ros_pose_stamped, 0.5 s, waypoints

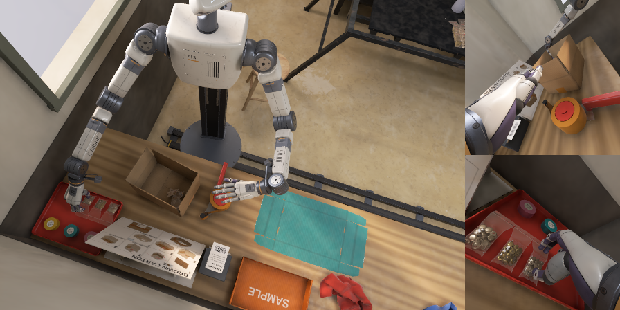R 644 -493 833, 4 -1 -100, 98 -17 4, 44, tips 15 18 124, 24 77 125, 6 76 125, -10 40 66, -21 39 60. L 523 191 963, 10 -41 -91, -21 88 -42, 30, tips 56 -104 74, 27 -144 97, 5 -153 102, -18 -145 97, -40 -123 85. Base. Camera 875 156 2241, -38 0 -92, -14 99 6
right_pose: {position: {x: 0.6443, y: -0.4932, z: 0.8328}, orientation: {x: 0.764, y: 0.645, z: 0.015, w: 0.016}}
right_gripper: {position: 0.0439}
right_thumb: {thumb_x: 0.0148, thumb_y: 0.0175, thumb_z: 0.1244}
right_index: {index_x: 0.0235, index_y: 0.0765, index_z: 0.1249}
right_middle: {middle_x: 0.0062, middle_y: 0.0763, middle_z: 0.1250}
right_ring: {ring_x: -0.0099, ring_y: 0.0401, ring_z: 0.0660}
right_little: {little_x: -0.0215, little_y: 0.0393, little_z: 0.0596}
left_pose: {position: {x: 0.5234, y: 0.1908, z: 0.9630}, orientation: {x: -0.115, y: 0.969, z: -0.216, w: 0.025}}
left_gripper: {position: 0.0297}
left_thumb: {thumb_x: 0.0557, thumb_y: -0.1037, thumb_z: 0.0742}
left_index: {index_x: 0.0268, index_y: -0.1435, index_z: 0.0969}
left_middle: {middle_x: 0.0046, middle_y: -0.1532, middle_z: 0.1017}
left_ring: {ring_x: -0.0176, ring_y: -0.1450, ring_z: 0.0972}
left_little: {little_x: -0.0398, little_y: -0.1232, little_z: 0.0853}
base: {forward: 0.0000, left: 0.0000, turn_left: 0.000}

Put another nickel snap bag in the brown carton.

right_pose: {position: {x: 0.6442, y: -0.4927, z: 0.8198}, orientation: {x: 0.764, y: 0.645, z: 0.015, w: 0.018}}
right_gripper: {position: 0.0427}
right_thumb: {thumb_x: 0.0148, thumb_y: 0.0205, thumb_z: 0.1243}
right_index: {index_x: 0.0235, index_y: 0.0746, index_z: 0.1249}
right_middle: {middle_x: 0.0062, middle_y: 0.0738, middle_z: 0.1250}
right_ring: {ring_x: -0.0100, ring_y: 0.0403, ring_z: 0.0656}
right_little: {little_x: -0.0209, little_y: 0.0395, little_z: 0.0588}
left_pose: {position: {x: 0.5231, y: 0.1909, z: 0.9632}, orientation: {x: -0.115, y: 0.969, z: -0.216, w: 0.025}}
left_gripper: {position: 0.0301}
left_thumb: {thumb_x: 0.0555, thumb_y: -0.1037, thumb_z: 0.0743}
left_index: {index_x: 0.0268, index_y: -0.1428, index_z: 0.0975}
left_middle: {middle_x: 0.0048, middle_y: -0.1538, middle_z: 0.1016}
left_ring: {ring_x: -0.0179, ring_y: -0.1454, ring_z: 0.0971}
left_little: {little_x: -0.0395, little_y: -0.1224, little_z: 0.0861}
